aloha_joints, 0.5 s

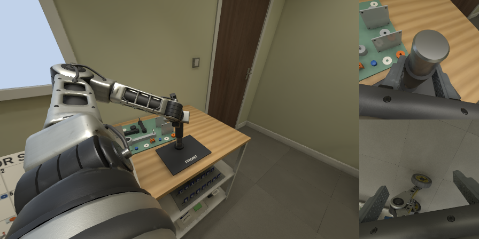R joints 91 135 -123 122 -109 64 -128, 100 -500 791, 0 0 -100, -87 -50 0, 110. L joints 16 105 -34 126 37 -66 -81, 400 517 975, 52 56 -64, 73 -68 0, 44. Torso joints 394. Base. Head 55 30. Camera 92 74 1292, 50 71 -50, 82 -57 0
[0.284, 1.831, -0.589, 2.196, 0.652, -1.148, -1.409, 0.40, 1.585, 2.361, -2.143, 2.134, -1.907, 1.110, -2.239, 1.00, 0.394, 0.000, 0.000, 0.000, 0.960, 0.522]

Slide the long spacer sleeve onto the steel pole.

[0.208, 1.704, -0.653, 2.143, 0.465, -1.145, -1.333, 0.31, 1.585, 2.360, -2.143, 2.134, -1.907, 1.110, -2.238, 1.00, 0.394, 0.000, 0.000, 0.000, 0.960, 0.522]
